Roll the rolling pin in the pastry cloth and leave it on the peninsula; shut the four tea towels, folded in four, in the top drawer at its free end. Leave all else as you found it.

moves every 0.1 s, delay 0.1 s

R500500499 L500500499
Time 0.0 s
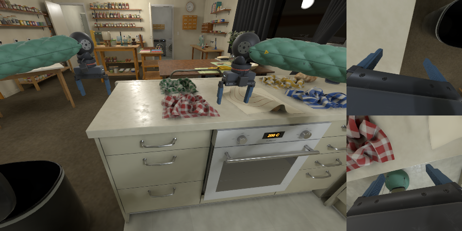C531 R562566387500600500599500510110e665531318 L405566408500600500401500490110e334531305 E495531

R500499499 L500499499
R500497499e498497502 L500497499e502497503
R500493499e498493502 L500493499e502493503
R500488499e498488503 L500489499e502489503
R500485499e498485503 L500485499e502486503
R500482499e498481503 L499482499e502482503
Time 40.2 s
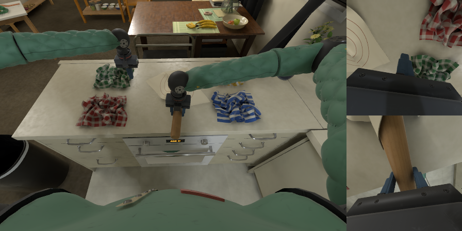C555 R504649356500600500599500487045e626565353 L437636411500600500400500499000e344555330 E500555

R500497501501517500500
R501497501501517500500
R501496501500516500500
R500496501500517501500
R500496501500517500500
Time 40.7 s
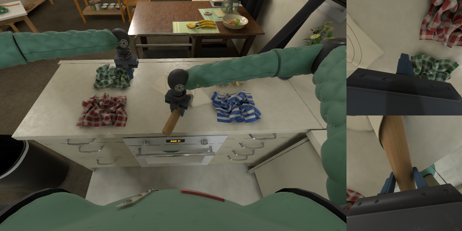C555 R504647356500600500591500458045e626566352 L437636411500600500400500499000e344555330 E500555

R500496500500517500500e500501500
R500496501501517500500e500501500
R500496501501517500500e500501500
R501496500500516500500e500500500
R501496500500517500500
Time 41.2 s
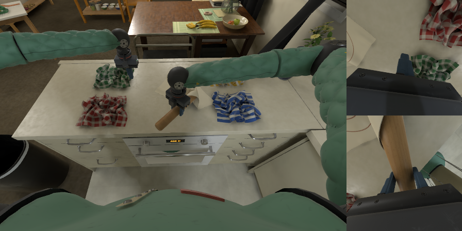C555 R503646357500600500571500430045e627568352 L437636411500600500400500499000e344555330 E500555

R501496501500518500500
R500497501500517500500
R500496500500516500500
R500496500500516500500
R500496500500517500500
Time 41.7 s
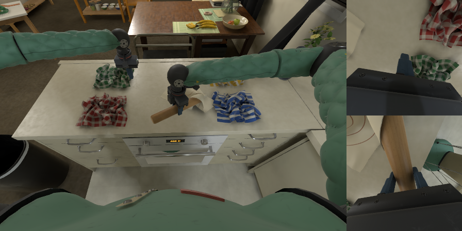C555 R503644358500600500548500412045e627569352 L437637411500600500400500499000e344555330 E500555

R500497501500517500500
R501496501501517500500
R501496501501517500500
R500496500500517500500
R500497500500515500500
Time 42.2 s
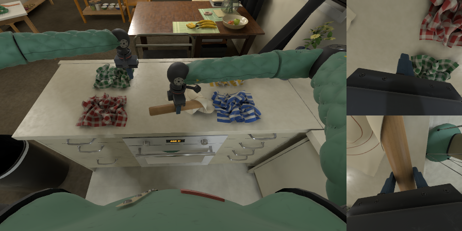C555 R503642359500600500518500402045e627571351 L437637411500600500400500499000e344555330 E500555

R500498500500510500500
hold
R501499499
hold
hold
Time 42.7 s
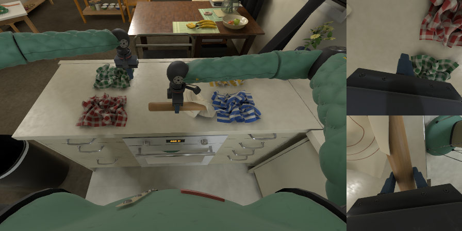C555 R503641360500600500504500400045e627572351 L437637411500600500400500499000e344555330 E500555

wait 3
R501499499500500501500
R502497499500500507500e513500492
R504494499500500513500
R506493499500501516500
R506493498500501517500
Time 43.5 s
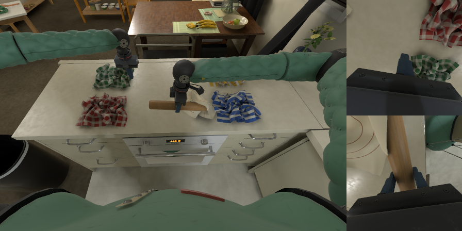C555 R504640360488599500504500400045e633572348 L437636411500600500400500499000e345555330 E500555

R505492498500500518500
R505492499500500518500
R505493499500500517500
R504493499500500517500
R504492499500500517500
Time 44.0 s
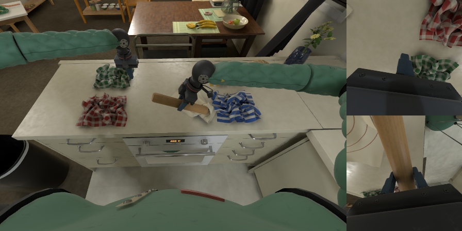C555 R506636360458591499503500400045e649578334 L437636411500600500400500499000e344555330 E500555

R505491499500500517500e523507473
R505491499500500517500e523506473
R505492499500500517500e520507474
R505492499500500517500e518509474
R503490499500500516500e515510477
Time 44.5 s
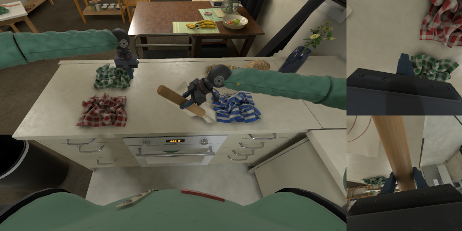C555 R508632360432573498503501400045e662582319 L437636411500600500400500499000e344555330 E500555

R494487497500500511500e504506492
R484483497500500506500e494503507
R477481496500500504500e488501515
R476481496500500503500e487500517
R476480495501500503500
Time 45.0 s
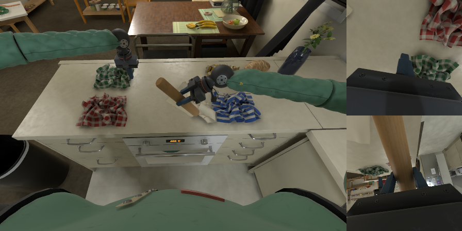C555 R502624359422562498503501400045e663584316 L437637411500600500400500499000e344555330 E500555

R476480495501500503500
R477481495500500504500
R479482496500500503500
R487488497500500502500
hold
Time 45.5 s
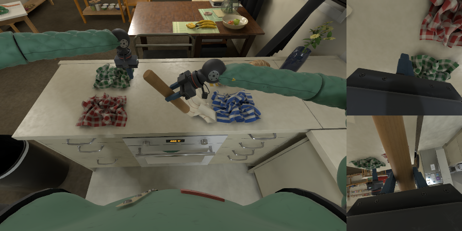C555 R490614357419558498503501400045e656585324 L437636411500600500400500499000e344555330 E500555

hold
hold
hold
hold
R499501498
hold
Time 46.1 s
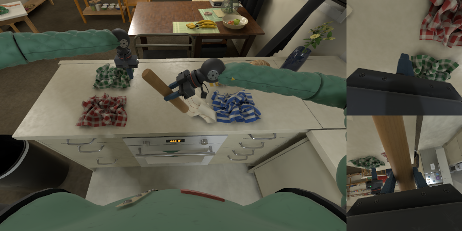C555 R489614357418558498503501400045e656585325 L437636411500600500400500499000e344555330 E500555

hold
hold
R496509498500500493500
R491519498500500486500
R488522499500500482500
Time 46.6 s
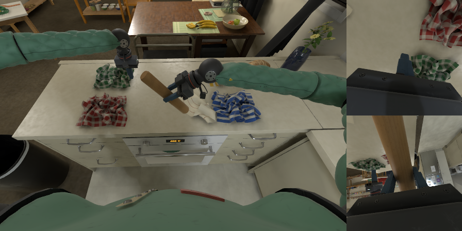C555 R488617357422563498503501400045e654585327 L437636411500600500400500499000e344555330 E500555

R489522499501500482500e470489531
R490521498501500482500e468488531
R491521497500500482500e466489530
R491520497500500482500
R491520498501500482500
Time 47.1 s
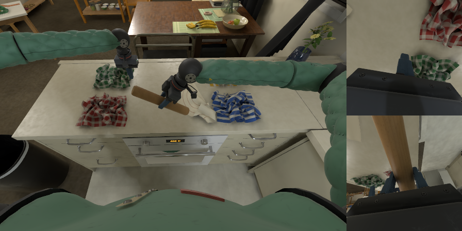C555 R483628356447585499503501400045e638580342 L437636411500600500400500499000e344555330 E500555

R491521498501500482500
R491520499500500483500
R491520498500500482500
R492519498501500483500
R496522497500500487500
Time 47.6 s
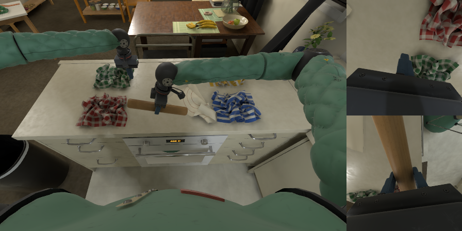C555 R478639356476597500504500400045e618576355 L437637411500600500400500499000e344555330 E500555

R499525498500500490500
R502525499500500492500e480502507
R501524499500500492500e480502507
R501525499500500492500
R500524499501500493500
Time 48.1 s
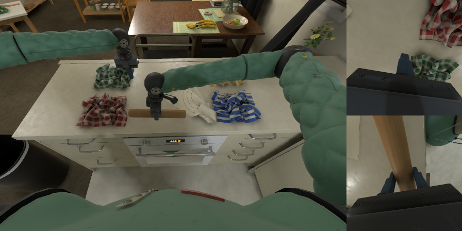C555 R477653355494600499503500400045e604576360 L437636411500600500400500499000e345555330 E500555

R501519499501500496500
R501514499
R501510499500500500500
R501510498
R501506498
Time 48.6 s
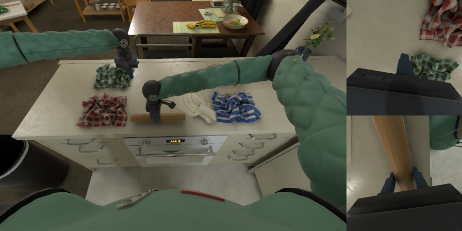C555 R477662355500600500503500400045e600580361 L437636411500600500400500499000e345555330 E500555

R501502499
hold
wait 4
R502499499
hold
hold
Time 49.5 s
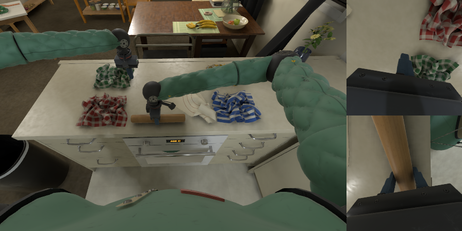C555 R477663355500600500503500400045e600581361 L437636411500600500400500499000e345555330 E500555

hold
R501500499
R501503499
R500504499
R500505499
R501505499500500499500
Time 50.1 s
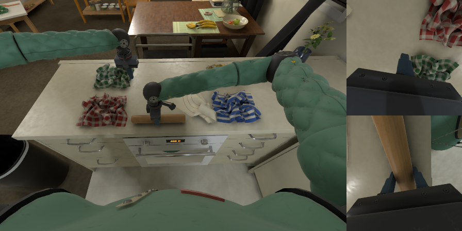C555 R477664355500600500503500400045e600582361 L437636411500600500400500499000e345555330 E500555

R501505499
R501499499500500500500
hold
hold
hold
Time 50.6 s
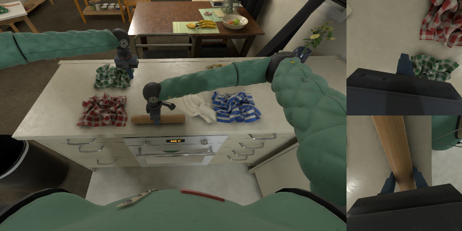C555 R477664356500600500503500400045e599582361 L437637411500600500400500499000e345555330 E500555

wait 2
R502501499
R502502499
R502502499
R502502499501500500506
hold
R502503499500500500510
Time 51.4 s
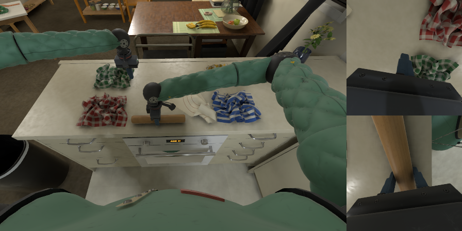C555 R477664356500600500503500400045e600582361 L437636411500600500400500499000e345555330 E500555

hold
hold
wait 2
R500500499500500500491
hold
hold
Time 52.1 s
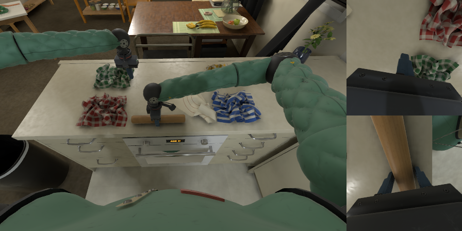C555 R477665355500600500503500400049e599583361 L437636411500600500400500499000e345555330 E500555

R501501499500500500505
hold
hold
hold
R501500499500500500505
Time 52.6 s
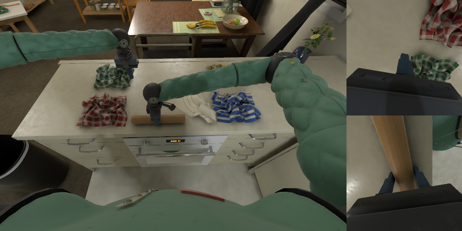C555 R477665355500600500503500400051e599583361 L437636411500600500400500499000e345555330 E500555

hold
hold
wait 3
R501498499
R501489498
R501478498501500500503
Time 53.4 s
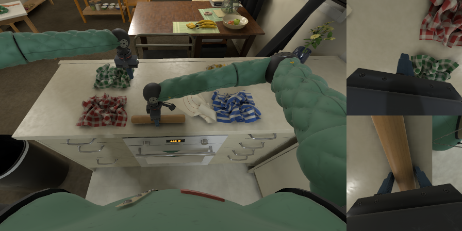C555 R477665355500600500503500400056e599583361 L437636411500600500400500499000e345555330 E500555

R501472499
R501471499500500500504
R501472499
R503474501500499500500
R512478512500496500500
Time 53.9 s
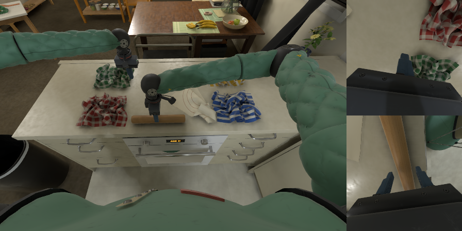C555 R477651355500600500503500400060e601576362 L437636411500600500400500499000e345555330 E500555

R523483523500492500500
R531486529500490500500
R531486529500489500497
R530486529500489500500e525483492
R530485530500490500496e523482492
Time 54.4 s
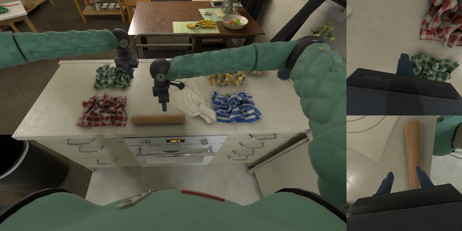C555 R489641368500600500519500402057e614565359 L437636411500600500400500499000e344555330 E500555

R530486530500490500500
R529486529500490500500
R530486530500490500500
R530486529500489500500
R530486529500489500500
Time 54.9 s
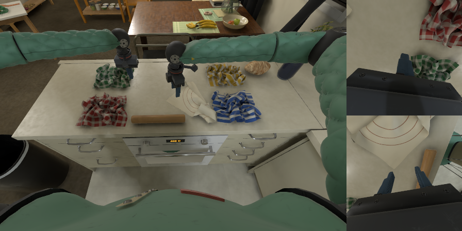C555 R503634383500600500535500406056e624559355 L437636411500600500400500499000e344555330 E500555

R530486528500490500497
R530486529501490500500
R530486529501490499496
R529486529500490499500
R529486529500490500500e508491495
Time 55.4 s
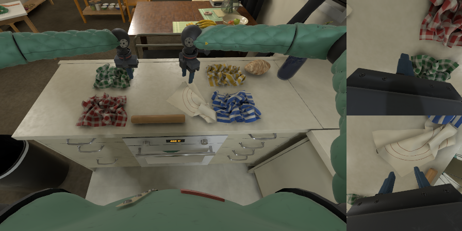C555 R518626399500600500553500415052e633554350 L437636411500600500400500499000e344555330 E500555

R530486529500489500500e508489495
R529486528500489500500
R529486529500490500500
R528487528500491500500
R517492517501494500500
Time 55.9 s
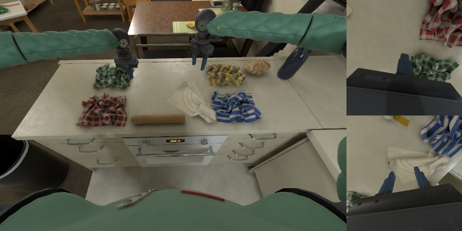C555 R533618415500600500568500427052e638549346 L437636411500600500400500499000e344555330 E500555

R507497505
hold
hold
hold
hold
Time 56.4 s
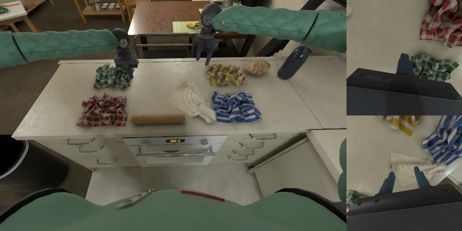C555 R537616420500600500572500430052e639549346 L437636411500600500400500499000e344555329 E500555

R500501499
R499501499
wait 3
R498508501500503500500 L517503493500505500510
R496516503500507500500 L533506488500511500514
R496522504500509500500 L542508486500514500500e524504521
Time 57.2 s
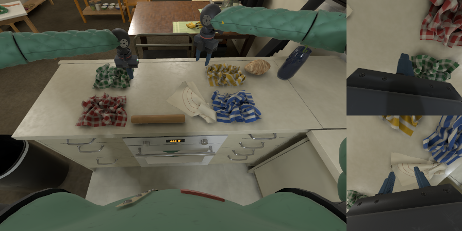C555 R537617420500600501571500429052e638549346 L439636410500600500400500501000e345555330 E500555

R496521503500509500500 L542507486500513500508
R495520503500508500500 L542507485500513500500
R495520503500508500500 L541507484500513500507
R495520503500509500500 L540507485500513500500e526506519
R495520503500509500500 L541507485500513500507e527505519
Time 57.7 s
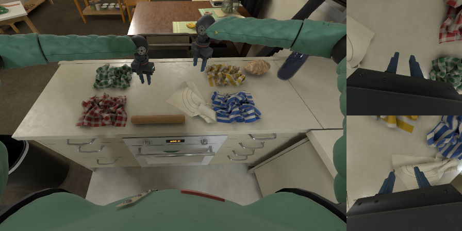C555 R534629422500600500559500419052e634555348 L461641403500600500403500525029e356558339 E500555

R495520504501508500500 L540507486500513500500e527506518
R495521503501508500500 L541507485500513499507e528505518
R495520503500508500500 L540507486500513499500
R495520504500509500500 L540507485501513500507
R495520504500509500500 L540507485501513500500
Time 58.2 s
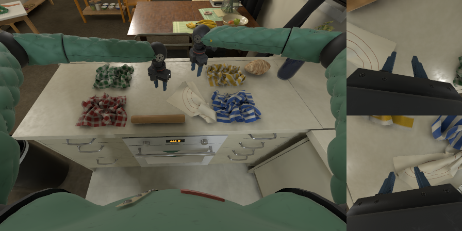C555 R531639425500600500546500411052e630560351 L482644396500600500412500547043e369559349 E500555

R495521503500508500500 L537508486500512500500
R497521501 L524513491500508500500
R498521500 L510518496e513509505
R499521499501500500500 L500521499e505510501
R499520499 L498521499e503510500
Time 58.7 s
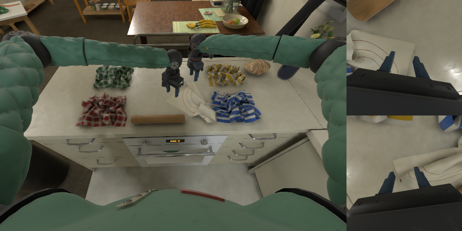C555 R529650426500600499536499407052e626566352 L497650392499600500421499561050e381564354 E500555

R500521499 L499522498
R500521499 L500521499
R500522498 L499522499
R500520499 L499520500
R499513499 L499513499
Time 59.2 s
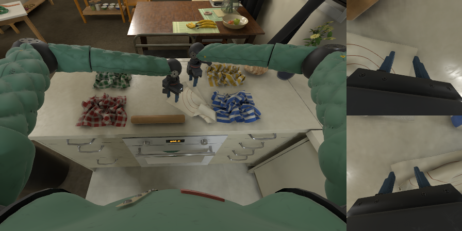C555 R529662426500600500536500407052e624572352 L497662392500600500421500561050e382571354 E500555

hold
L500500499
hold
hold
R500500499
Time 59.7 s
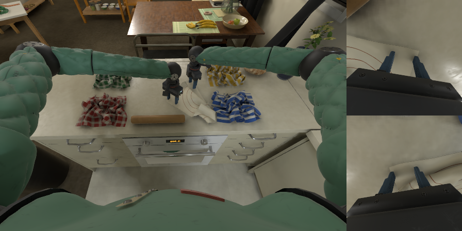C555 R529664426500600500536500407052e624573352 L497664392500600500421500561050e383572354 E500555

L498500499
L497500499
hold
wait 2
R500501499 L500501499
R500502499 L500502499
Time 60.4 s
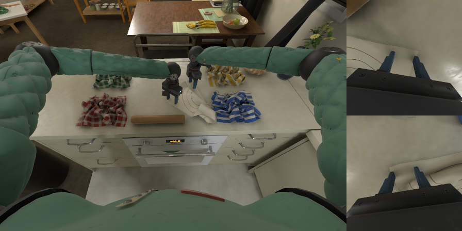C555 R529664426500600500536500407052e624573352 L496664392500600500421500561050e382572354 E500555

R500503499 L500503499
R499504499 L499504499
R499504499 L499504499
R499503499500500500497 L499503499
R500503499 L499504499
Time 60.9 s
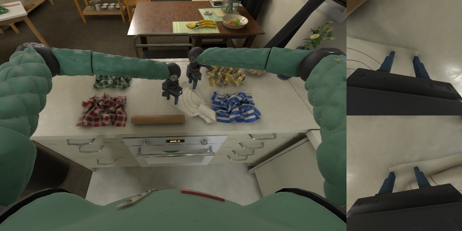C555 R529666426500600500536500407052e624574352 L496666392500600500421500561050e382572354 E500555

hold
R500504499500500500491 L500503499500500500494
hold
R500503499 L499504499
hold
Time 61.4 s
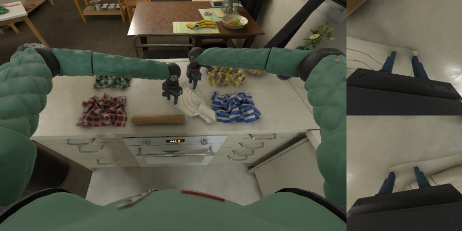C555 R529666427500600500536500407051e624574352 L496666392500600500421500561044e382573354 E500555

L499503499
hold
R500503499500500500494 L499503499500500500493
hold
hold
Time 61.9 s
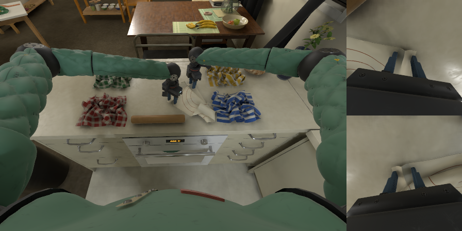C555 R529666427500600500536500407037e624574352 L496666392500600500421500561037e382573354 E500555

hold
R500503498500500500494 L499504499500500500494
hold
L499503499
hold
R500503498500500500493 L499503499500500500493
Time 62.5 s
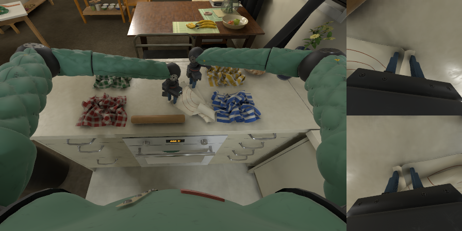C555 R529666427500600500536500407031e624574352 L496666392500600500421500561031e382573354 E500555

hold
hold
hold
R500503499500500499494 L499504498500500500494
hold
hold
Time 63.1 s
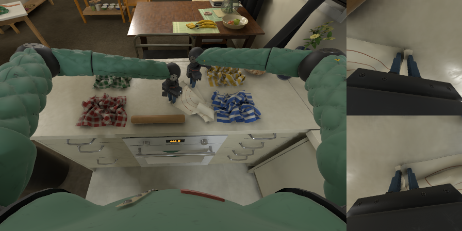C555 R529666427500600500536500407019e624574352 L496666392500600500421500561018e382573354 E500555

hold
R500503498500500500494 L499503498500500501494
hold
L500504499
hold
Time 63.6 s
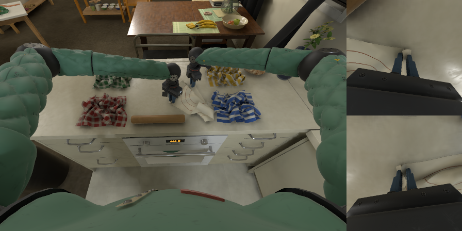C555 R529666427500600500536500407013e624574352 L496666392500600500421499561013e382573354 E500555

R500504499500500500495 L499503499500500500495
hold
R500503499
hold
R500503499500500500495 L499504499
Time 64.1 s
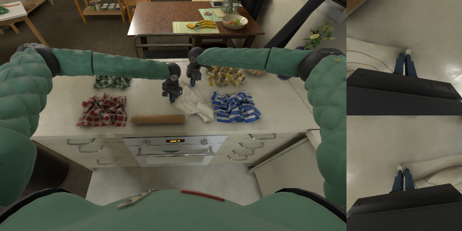C555 R529666427500600500536500407007e624574352 L496666392500600500421500561006e382573354 E500555

hold
hold
R500504498 L499503499
hold
R500503498 L499504499500500500495
hold
L499503499
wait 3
